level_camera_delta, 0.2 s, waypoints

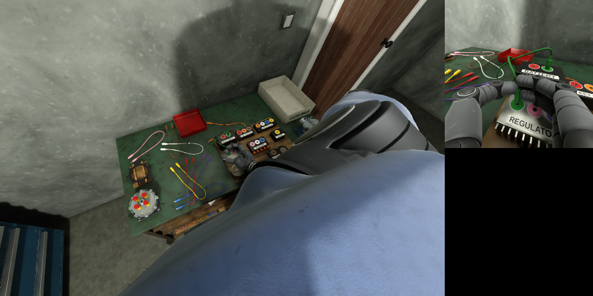R 25 836 511, -66 26 70, 73 1 68, 0, tips 0 -14 158, 15 4 160, -15 12 161. Base. Head -39 58. Camera 1743, 0 85 53, 100 0 0

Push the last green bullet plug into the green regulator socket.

R504503496500500500501t500510494i500492495m500490495 B500500500 E501500
